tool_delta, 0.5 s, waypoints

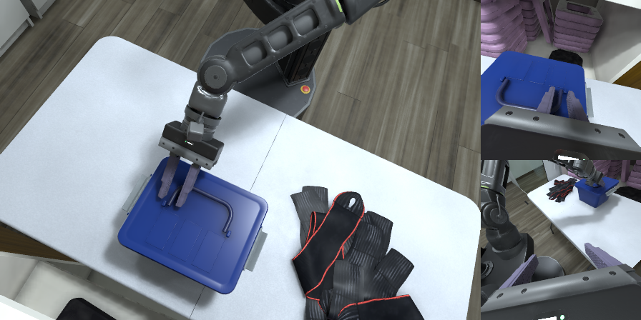R -131 481 781, 45 71 -54, -78 2 -63, 110. L -75 643 165, -32 66 -68, -90 1 43, 30. Camera 797, 9 93 36, 99 -10 0

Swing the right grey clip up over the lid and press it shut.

R500499500500500500500 L523513461508502519567
